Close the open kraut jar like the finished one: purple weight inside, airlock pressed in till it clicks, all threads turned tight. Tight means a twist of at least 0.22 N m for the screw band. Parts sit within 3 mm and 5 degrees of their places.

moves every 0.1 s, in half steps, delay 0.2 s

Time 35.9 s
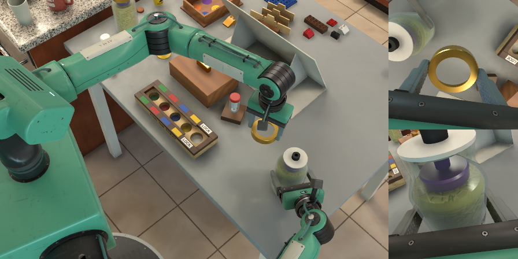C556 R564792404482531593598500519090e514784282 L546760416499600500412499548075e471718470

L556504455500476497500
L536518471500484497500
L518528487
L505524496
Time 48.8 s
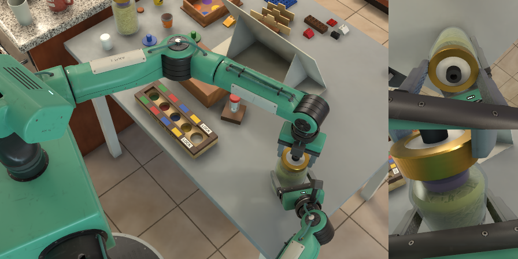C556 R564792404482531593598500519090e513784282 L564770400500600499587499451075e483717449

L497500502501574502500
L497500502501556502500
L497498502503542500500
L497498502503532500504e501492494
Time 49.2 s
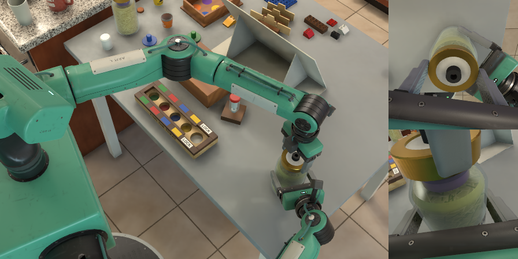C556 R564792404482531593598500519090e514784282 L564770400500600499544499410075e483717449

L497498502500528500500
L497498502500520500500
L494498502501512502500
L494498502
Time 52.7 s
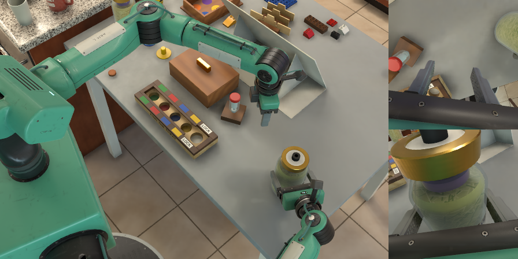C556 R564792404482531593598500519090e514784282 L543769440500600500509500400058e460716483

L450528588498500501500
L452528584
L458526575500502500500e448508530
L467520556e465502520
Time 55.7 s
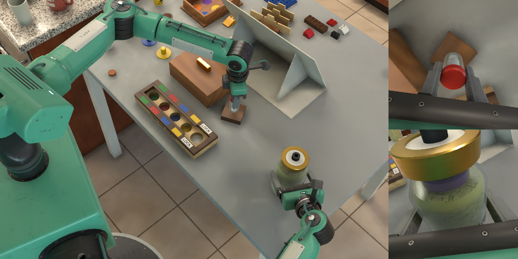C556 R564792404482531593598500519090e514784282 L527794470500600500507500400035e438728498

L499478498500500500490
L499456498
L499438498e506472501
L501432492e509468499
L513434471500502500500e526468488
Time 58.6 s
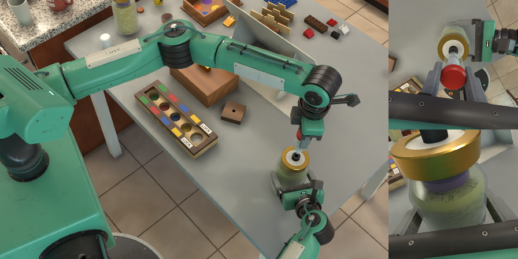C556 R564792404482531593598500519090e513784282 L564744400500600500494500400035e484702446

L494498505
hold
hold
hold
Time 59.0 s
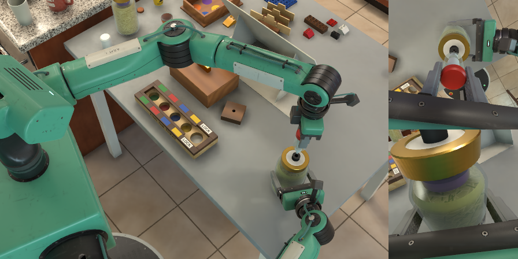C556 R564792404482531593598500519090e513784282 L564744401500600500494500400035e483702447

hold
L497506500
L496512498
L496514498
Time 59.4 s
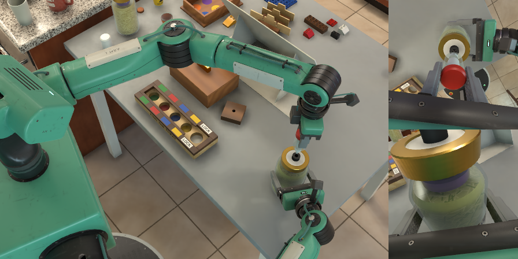C556 R564792404482531593598500519090e513784282 L564744401500600500494500400035e483702447

L496510501
L497510502
L497508502
L497504500
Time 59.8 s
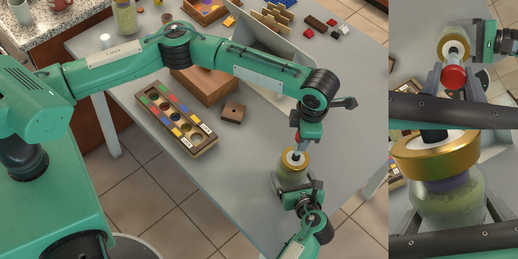C556 R564792404482531593598500519090e513784282 L564747400500600500494500400035e484704447

L497500500
hold
hold
L497504502
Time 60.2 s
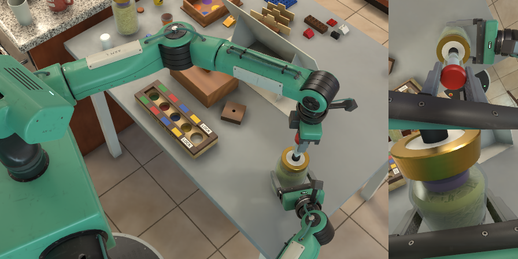C556 R564792404482531593598500519090e513784282 L564749400500600500494500400035e484705447

L496512501
L496516501
L496516501
L496516501
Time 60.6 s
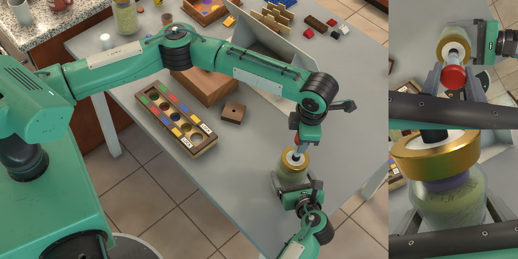C556 R564792404482531593598500519090e513784282 L564750400500600500494500400035e484705447

L496516501
L497522502
L497528502
L497530502
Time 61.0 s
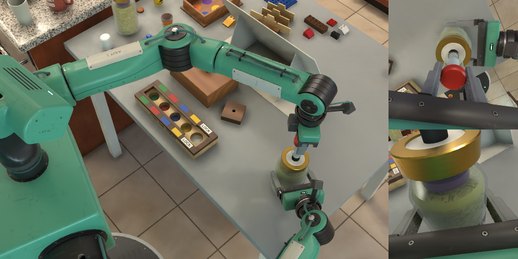C556 R564792404482531593598500519090e513784282 L564752400500600500494500400035e484707448

hold
hold
L498532501
L498534501
L496536501
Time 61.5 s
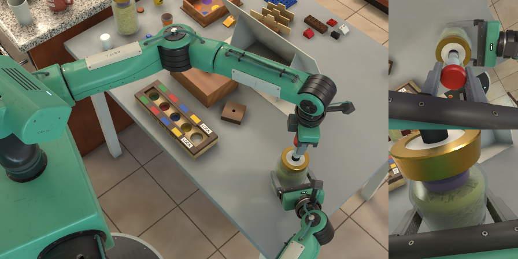C556 R564792404482531593598500519090e514784283 L564752400501600500494500400035e484707448

L496538501
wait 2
L496528501
L496516501
L496504501
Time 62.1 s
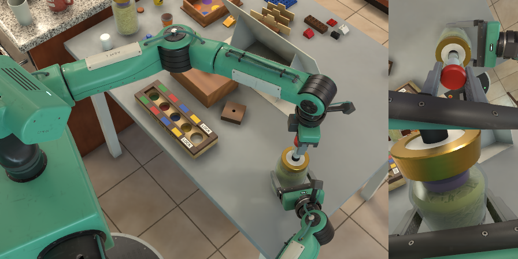C556 R564792404482531593598500519090e514784283 L564752400501600500494500400035e484707447

L496496501
L496494501
hold
hold
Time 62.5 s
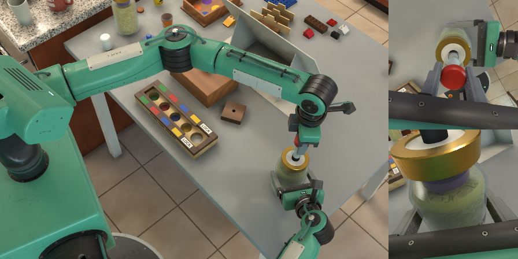C556 R564792404482531593598500519090e514784282 L564752400500600500494500400035e484707447

R498498501500500500519 L496494501500502500519
hold
hold
L496498501
R499496491 L496488501e503488493
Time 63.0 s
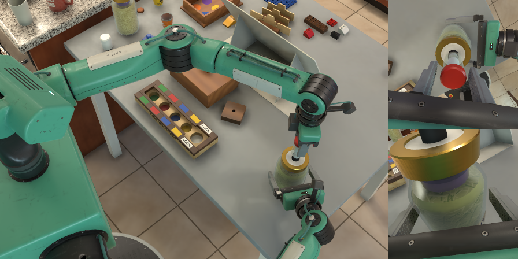C556 R564792404482531593598500519109e514784282 L564751400500600499493499400054e484707448

R503488470 L496470501
R506480444 L494448499
R511474420 L490434500
R514472411 L481438501501500494500
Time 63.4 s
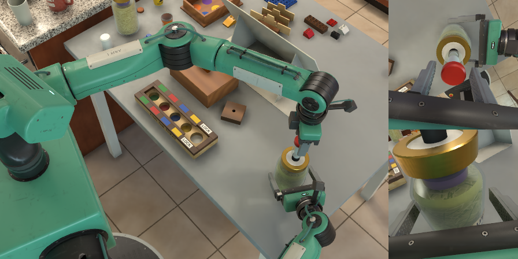C556 R565791401482531593598500519109e513784280 L564749400500600500493500400054e483704447

R516470412 L466456505500498483500
R512474427 L449470508499500471500
R505480449 L437480509498500467500e449500594
R502488472 L433484506497500468500e449498584
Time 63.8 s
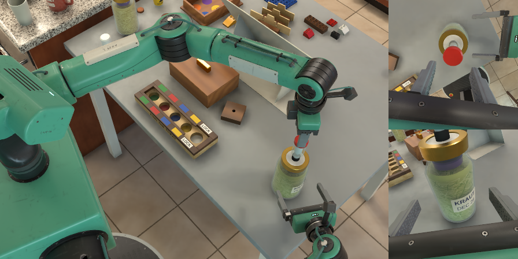C556 R568785383482531593598500518109e512780267 L561737400506600500494501400054e481699452

R501494487 L436486504496500471500
L450488502497500475500
L464492501497500482500
L477496502499502491500
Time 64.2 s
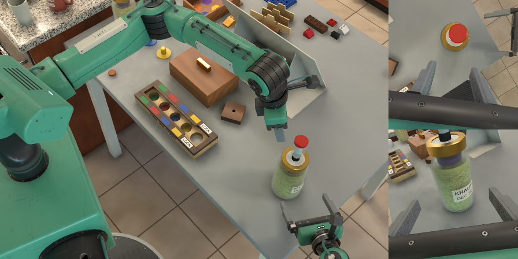C556 R569783376482531593598500519109e511778262 L548733401529596499494500400054e470698470

L488498501
L496498501500500500500
hold
hold
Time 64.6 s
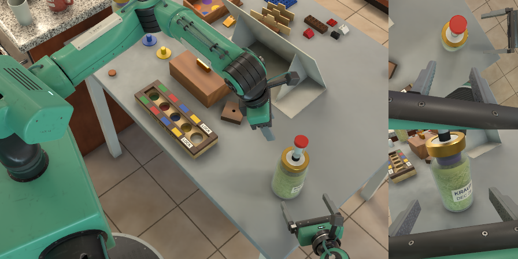C556 R569783376482531593598500519109e511778262 L543732402537593497493500400054e466699475

hold
hold
R495496504
hold
hold
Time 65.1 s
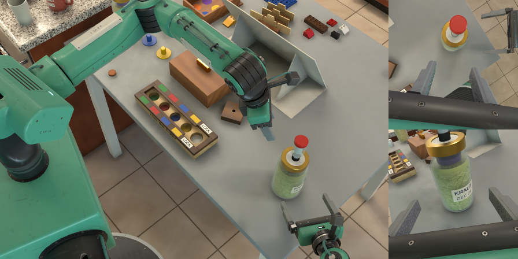C556 R569783376482531593598500519109e511778262 L543732402537593497493500400054e466699475

hold
R497498500
hold
hold
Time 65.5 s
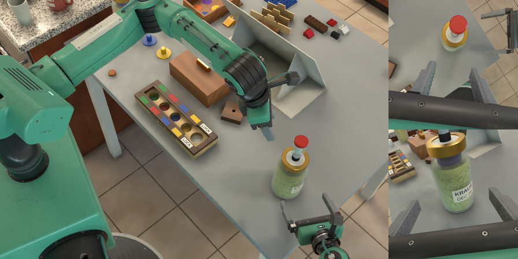C556 R569783376482531593598500519109e511778262 L543732402537593497493500400054e466699475

hold
hold
hold
hold
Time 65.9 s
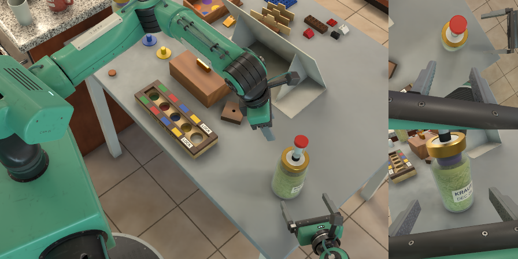C556 R569783376482531593598500519109e511778262 L543732402537593497493500400054e466699475

done
